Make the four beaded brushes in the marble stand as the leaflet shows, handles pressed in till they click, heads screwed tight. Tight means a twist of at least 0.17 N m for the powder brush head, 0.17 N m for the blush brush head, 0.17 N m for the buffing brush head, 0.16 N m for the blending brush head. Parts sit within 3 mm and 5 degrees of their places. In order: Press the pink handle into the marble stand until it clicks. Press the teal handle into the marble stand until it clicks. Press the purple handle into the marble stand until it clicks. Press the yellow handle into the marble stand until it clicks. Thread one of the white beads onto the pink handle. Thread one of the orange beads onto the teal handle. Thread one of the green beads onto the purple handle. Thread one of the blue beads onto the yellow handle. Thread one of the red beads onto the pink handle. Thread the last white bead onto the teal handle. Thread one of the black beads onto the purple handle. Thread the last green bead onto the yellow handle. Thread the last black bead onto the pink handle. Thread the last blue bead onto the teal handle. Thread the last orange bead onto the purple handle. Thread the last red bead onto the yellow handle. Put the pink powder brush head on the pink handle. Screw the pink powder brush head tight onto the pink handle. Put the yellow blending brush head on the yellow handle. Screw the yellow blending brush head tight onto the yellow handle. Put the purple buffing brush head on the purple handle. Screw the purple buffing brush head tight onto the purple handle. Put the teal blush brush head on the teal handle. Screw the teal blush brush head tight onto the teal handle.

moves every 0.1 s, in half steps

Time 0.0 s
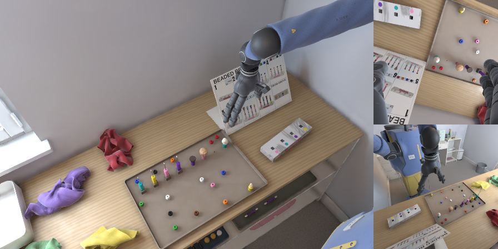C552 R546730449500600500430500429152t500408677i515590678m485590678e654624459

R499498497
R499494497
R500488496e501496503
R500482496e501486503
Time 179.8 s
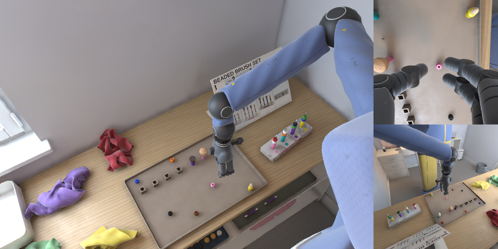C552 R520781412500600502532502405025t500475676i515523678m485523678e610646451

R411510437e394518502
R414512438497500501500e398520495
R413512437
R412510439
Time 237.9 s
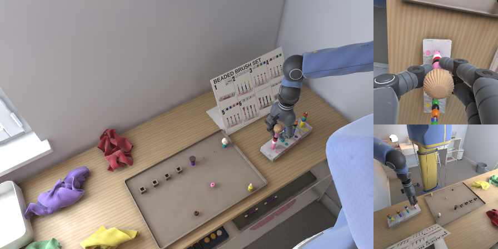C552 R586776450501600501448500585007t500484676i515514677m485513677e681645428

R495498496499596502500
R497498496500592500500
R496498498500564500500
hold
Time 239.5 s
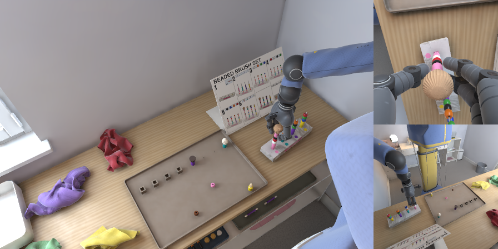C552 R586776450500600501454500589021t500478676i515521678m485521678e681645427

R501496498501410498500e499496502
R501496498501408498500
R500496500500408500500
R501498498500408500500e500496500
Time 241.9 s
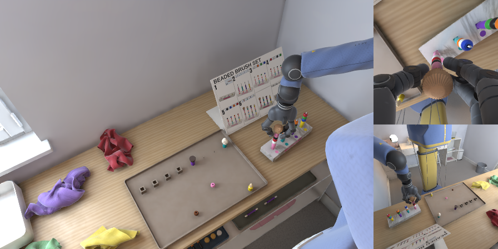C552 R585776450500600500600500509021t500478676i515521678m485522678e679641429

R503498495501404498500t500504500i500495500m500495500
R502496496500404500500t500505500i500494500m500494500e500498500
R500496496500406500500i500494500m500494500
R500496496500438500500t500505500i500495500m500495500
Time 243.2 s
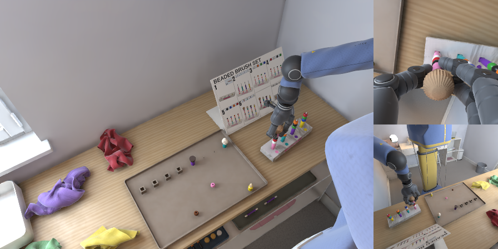C552 R585776450500600500579499561006t500485675i515513677m485512677e678641429

R500494500500596500500t500523489i500482492m500484493
R501494498500596500500
R501494498500596500500t500522489
R501494498500596500500t500521490i500483493m500486494e500502500
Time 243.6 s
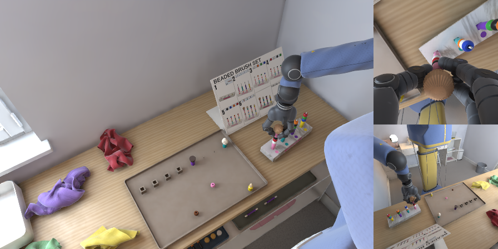C552 R585776451500600500600500493005t500485675i515513677m485512677e679642429

R501494498500596500500
R502494496500596500500
R502494496500598500500e503502499
R502494496500596500500t500520491i500485494m500487495
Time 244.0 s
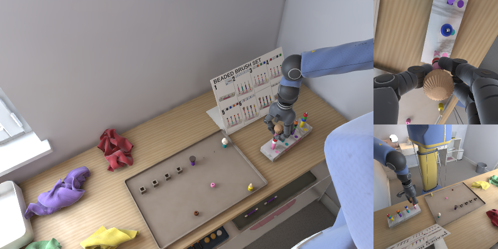C552 R585776451500600500575500434005t500485676i515513677m485512677e679642429

R502496496500596500500t500519491
R503496495500596500500m500488495
R503494495500596500500t500519491i500486494e500498500
R501496494500596500500t500518492m500489495
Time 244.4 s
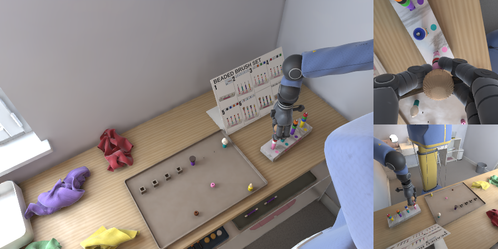C552 R586776451500600500503500400005t500485676i515513678m485512677e680643428

R500496496500596500500t500517492i500487494
R501494494500596500500m500490496
R502494492500596500500
R499494493500596500500e503502499
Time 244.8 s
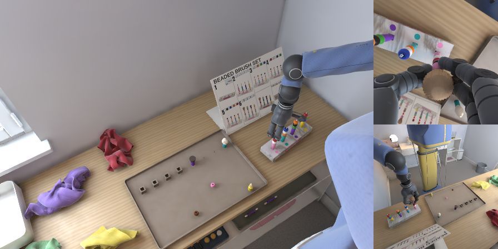C552 R586776451501600501435501424005t500484676i515513678m485512677e680644428

R499494493500596500500
R499494493500596500500
R499494493499596502500e504502497
R499494493499596502500
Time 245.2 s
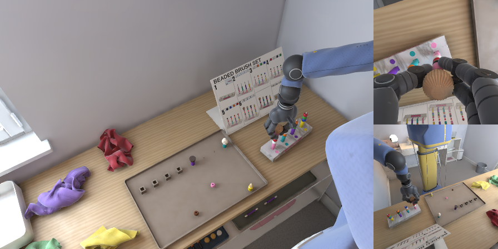C552 R586776451501600501401501486005t500485676i515513678m485512677e681644428

R497494492500594500500
R496494494500592500500
R496494494500590500500e499498502
R496494494500592500500
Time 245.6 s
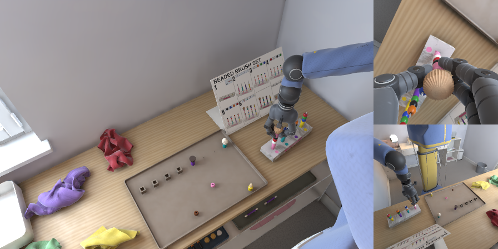C552 R586776450501600501416500554005t500485676i515513678m485512677e680644428

R495494496499592502500
R495494496499590502500
R497494496500592500500
R497494496500592500500t500516493i500488495m500490496e500500500
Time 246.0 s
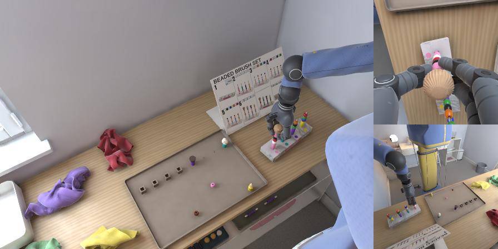C552 R586776450501600500471500596005t500485676i515513678m485512677e681646427

R496494498502566501500t500508497i500494498m500495498
R498494499502530501500t500499500i500499500m500501500
Rt500499500i500502500m500502500
R498494499500500500500t500498500i500503500m500503500
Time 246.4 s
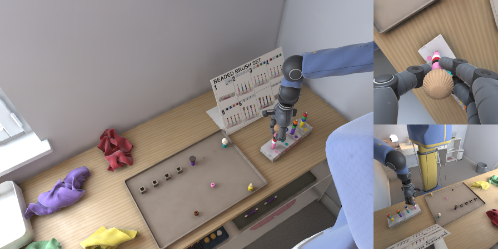C552 R586776450501600501500499600009t500482676i515514678m485514678e681645427

Rt500497500i500504500m500504500
R499496497t500495500i500506500m500506500
Rt500495500
Rt500498500m500504500
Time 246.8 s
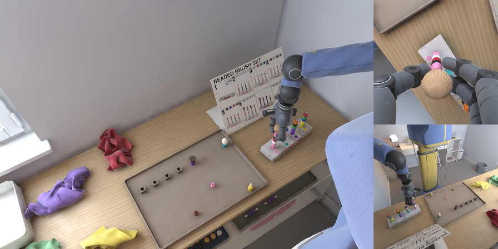C552 R585776450501600500500500600019t500477676i515520678m485519678e681645428

hold
R501496498500478500500
R501496498500442500500
R501498498500416500500
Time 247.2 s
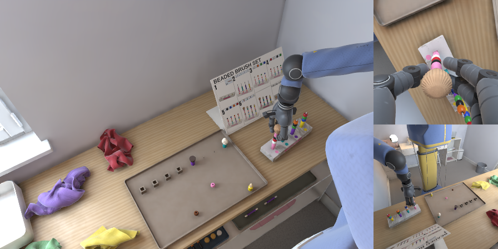C552 R586776450501600500480500598021t500477676i515521678m485521678e681645427

R502498496500408500500e500496500
R502496496500408500500
R501496498500408500500
R501498498501408498500
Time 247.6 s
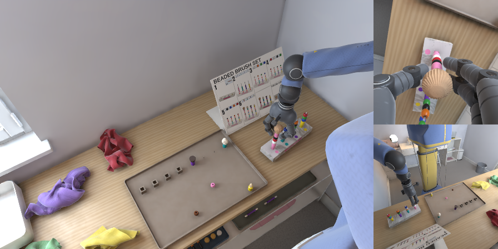C552 R586776450500600500421500562021t500477676i515521678m485521678e681645427

R500496500501408498500e499498502
R498496499500408500500
R498496499500408500500e499494502
R501496498500406500500
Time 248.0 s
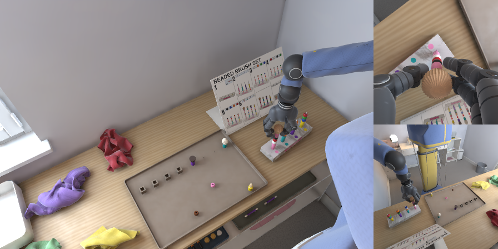C552 R586776451501600500400501497021t500477676i515521678m485521678e680644428

R501496498500404500500
R501498498500404500500
R498498499502404501500e497498501
R497496496503404499500
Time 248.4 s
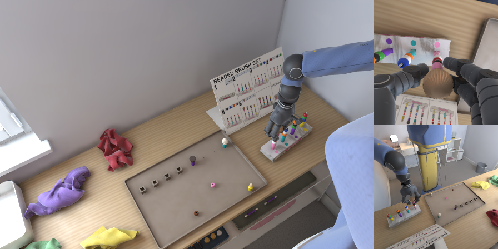C552 R586776451500600500422500438021t500477676i515521678m485521678e680644428

R497496496501404498500
R499496497500406500500e495498502
R498496499500404500500
R496496498500404500500
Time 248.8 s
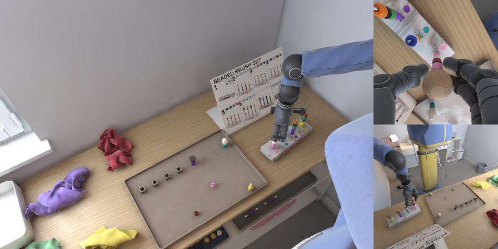C552 R586776451501600500493500400021t500477676i515521678m485521678e680643428

R497498496500404500500e499496502
R498498495502404501500
R497496496502404501500
R500496496501404498500
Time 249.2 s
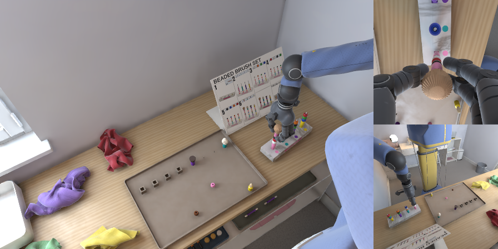C552 R585776451500600500561500421021t500477676i515521678m485521678e679642428

R499496497501404498500e498494504
R497496496500404500500
R498496495500404500500
R501498494500404500500
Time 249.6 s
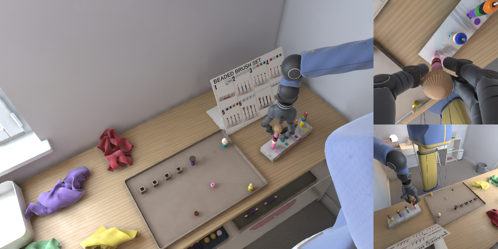C552 R585776451501600500598499482021t500477676i515521678m485521678e679642429

R500496496500406500500e499494502
R500496496500404500500
R499496497500404500500t500505500i500495500m500496500
R502498496500404500500
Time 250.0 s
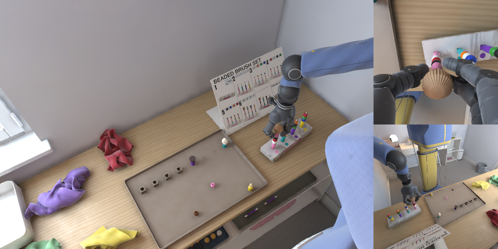C552 R585776451501600500585499553020t500478676i515520678m485521678e678641429

R502496496500420500500t500505500i500495500e502496501
R502498496500456500500t500505500i500495500m500496500
R499496497t500499500m500496501
Rt500499500m500496501
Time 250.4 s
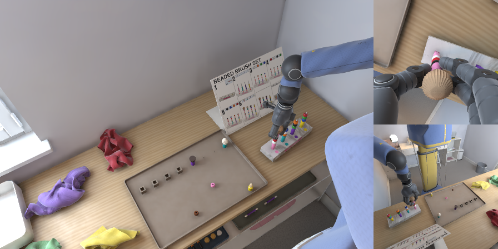C552 R585776450500600500560500580011t500482677i515514678m485516678e678640429

Rt500508497i500495498m500497498
Rt500518493i500489495m500491495
Rm500491495
R501496498502516501500t500517493i500489495m500490496
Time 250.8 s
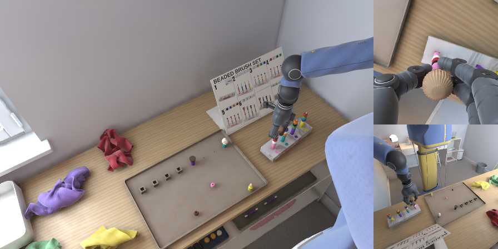C552 R585776450500600500560500580006t500484676i515512677m485514677e678640429

R501496498502554501500t500518492i500488495m500489496
R500496500500584500500t500519491i500487494m500488495
R500496500500596500500e499502502
R500496500500598500500t500518491m500489495
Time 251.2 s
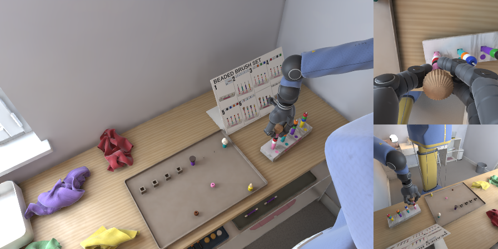C552 R585776451500600500592500538006t500485676i515512677m485514677e679641429

R501496498500598500500
R501496498500598500500
R501496498500598500500t500519491i500486494m500488495e497502501
R501496498500598500500t500520491m500487495
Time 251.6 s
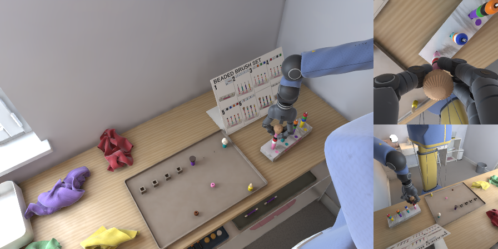C552 R585776451500600500594500466005t500485676i515512677m485514677e679642429

R501496498500598500500
R502494496500598500500
R502494496500596500500m500488495e503502499
R502496496500596500500
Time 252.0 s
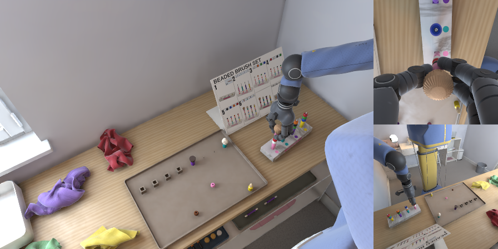C552 R585776451500600501547500411005t500485676i515512677m485514677e679643428

R502494496500596500500
R500494496500596500500e503502499
R500496496500596500500t500519491i500487494m500489495
R500496496500596500500
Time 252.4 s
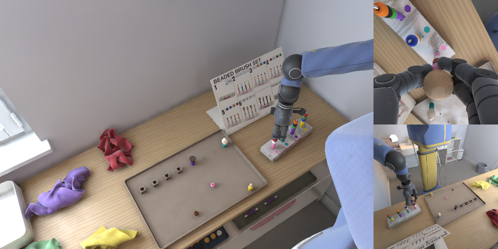C552 R586776451501600501476501403005t500485676i515512677m485514677e680643428

R500494496500596500500e503502499
R500494496500598500500
R498494495500598500500
R498494495500596500500e505500498
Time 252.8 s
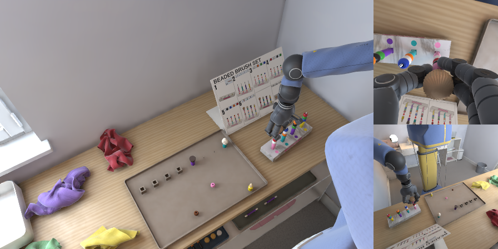C552 R586776451501600500417501444005t500485676i515512677m485514677e680644428

R498494495502596501500
R497494496502596501500
R497494496499594502500
R497494496499592502500e503498499
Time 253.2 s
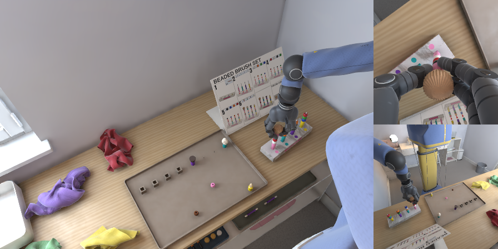C552 R586776450501600500401501513005t500485676i515512677m485514677e681645427

R497494496500592500500
R496494498500592500500
R496494498500592500500
R498494499502592501500
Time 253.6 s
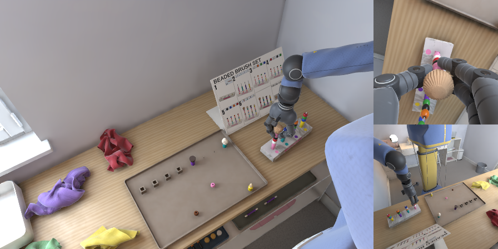C552 R586776450501600500432501574005t500485676i515512677m485514677e680645428

R498494499502592501500e503496499
R498494499500592500500
R497494501500584500500t500514494i500490496m500492497
R500494500502550501500t500504498i500497499m500498499
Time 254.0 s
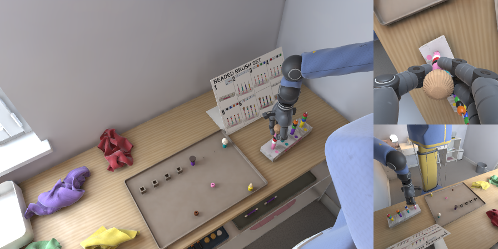C552 R585776450501600500493500600006t500485676i515512677m485514677e680645428

R500494500t500499500i500501500m500501500
R500496500500502500500t500498500i500502500m500502500
Rt500498500i500504500m500503500
Rt500497500i500506500m500505500
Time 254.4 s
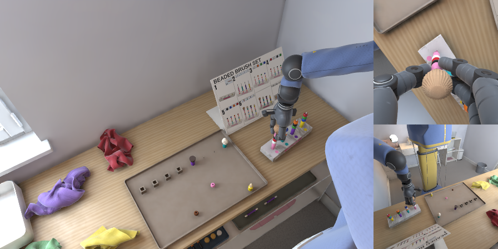C552 R585776450501600500500500600010t500481677i515513677m485515677e680645428

Rt500496500i500508501m500505501
Rt500496500
Rt500498500
R500496496500496500500i500501500
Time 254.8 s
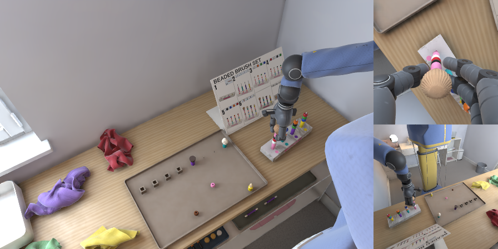C552 R585776450501600500500500600021t500477677i515521678m485520678e680645428

R500496496500468500500
R501496498500432500500
R501498498500412500500m500501500
R501498498502408501500e503492499
